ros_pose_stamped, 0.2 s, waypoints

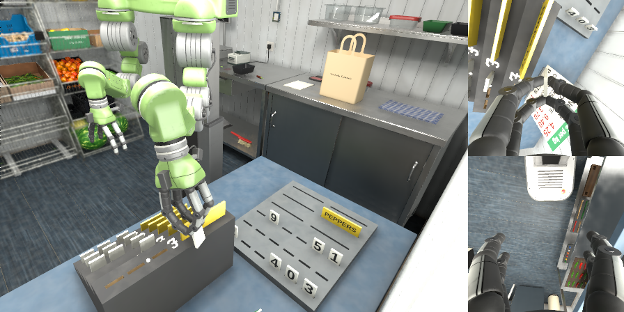R 314 -48 162, 0 0 -100, 0 100 0, 126, tips 18 -74 147, 18 74 147, -18 74 147, -18 -74 147. L 516 554 265, 6 31 -95, -21 94 29, 0, tips 18 7 146, 18 -9 146, -18 -5 145, -18 5 145. Base. Camera 814 840 678, -72 -46 -52, -56 83 4
right_pose: {position: {x: 0.3145, y: -0.0480, z: 0.1620}, orientation: {x: 0.000, y: 1.000, z: 0.000, w: 0.001}}
right_gripper: {position: 0.1261}
right_thumb: {thumb_x: 0.0184, thumb_y: -0.0738, thumb_z: 0.1467}
right_index: {index_x: 0.0184, index_y: 0.0736, index_z: 0.1467}
right_middle: {middle_x: -0.0184, middle_y: 0.0736, middle_z: 0.1467}
right_ring: {ring_x: -0.0184, ring_y: -0.0736, ring_z: 0.1467}
left_pose: {position: {x: 0.5156, y: 0.5541, z: 0.2648}, orientation: {x: -0.098, y: 0.983, z: 0.151, w: 0.046}}
left_gripper: {position: 0.0000}
left_thumb: {thumb_x: 0.0185, thumb_y: 0.0072, thumb_z: 0.1461}
left_index: {index_x: 0.0184, index_y: -0.0088, index_z: 0.1463}
left_middle: {middle_x: -0.0184, middle_y: -0.0051, middle_z: 0.1452}
left_ring: {ring_x: -0.0184, ring_y: 0.0050, ring_z: 0.1452}
base: {forward: 0.0000, left: 0.0000, turn_left: 0.000}

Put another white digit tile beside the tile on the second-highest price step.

right_pose: {position: {x: 0.3138, y: -0.0477, z: 0.1623}, orientation: {x: 0.000, y: 1.000, z: 0.001, w: 0.001}}
left_pose: {position: {x: 0.5728, y: 0.4662, z: 0.2733}, orientation: {x: 0.026, y: 0.981, z: 0.173, w: 0.080}}
left_thumb: {thumb_x: 0.0185, thumb_y: -0.0102, thumb_z: 0.1368}
left_index: {index_x: 0.0184, index_y: 0.0166, index_z: 0.1320}
left_middle: {middle_x: -0.0184, middle_y: 0.0175, middle_z: 0.1319}
left_ring: {ring_x: -0.0184, ring_y: -0.0176, ring_z: 0.1318}
base: {forward: 0.0004, left: -0.0001, turn_left: 0.001}
